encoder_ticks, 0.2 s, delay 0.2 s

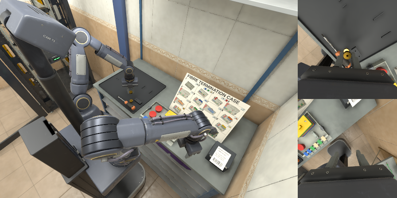R joints 30 -17 -1 114 -18 73 3, 243 -400 253, 0 0 -100, -50 -86 0, 56. L joints -5 27 7 115 -32 48 86, 399 159 99, -1 0 -100, 77 -64 -1, 24. Torso joints 575. Base. Camera -68 -456 902, 48 44 -76, 69 -72 2
2387,1853,2039,3348,1844,2879,2085,56,1990,2356,2132,3355,1684,2592,3025,24,575,0,0,2048

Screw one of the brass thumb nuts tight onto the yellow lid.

2387,1853,2039,3347,1845,2879,2085,56,1821,2477,2108,3235,1728,2625,3312,14,575,0,0,2048
